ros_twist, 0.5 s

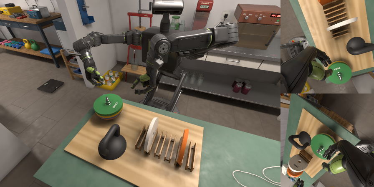R 560 -106 193, 4 98 -22, 31 -22 -92, 13, tips 15 33 124, 24 60 126, 6 61 125, -10 40 66, -21 39 59. L 547 112 227, 45 -68 -58, 24 -53 81, 13, tips 15 -33 124, 24 -61 125, 6 -61 125, -10 -40 63, -22 -40 57. Base. Camera 941 396 637, -62 -41 -67, -54 84 -1

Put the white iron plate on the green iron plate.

right_twist: {linear: {x: -0.056, y: 0.147, z: -0.041}, angular: {x: -0.09, y: -1.02, z: 0.55}}
right_gripper: {position: 0.013}
right_thumb: {thumb_x: 0.000, thumb_y: 0.000, thumb_z: 0.000}
right_index: {index_x: 0.000, index_y: 0.000, index_z: 0.000}
right_middle: {middle_x: 0.000, middle_y: 0.000, middle_z: 0.000}
right_ring: {ring_x: 0.000, ring_y: 0.000, ring_z: 0.000}
right_little: {little_x: 0.000, little_y: 0.000, little_z: 0.000}
left_twist: {linear: {x: 0.056, y: 0.115, z: 0.010}, angular: {x: 0.79, y: 0.14, z: -0.14}}
left_gripper: {position: 0.012}
left_thumb: {thumb_x: 0.000, thumb_y: 0.000, thumb_z: 0.000}
left_index: {index_x: 0.000, index_y: 0.000, index_z: 0.000}
left_middle: {middle_x: 0.000, middle_y: 0.000, middle_z: 0.000}
left_ring: {ring_x: 0.000, ring_y: 0.000, ring_z: 0.005}
left_little: {little_x: 0.001, little_y: 0.000, little_z: 0.004}
cmd_vel: {linear: {x: 0.000, y: 0.000}, angular: {z: 0.000}}
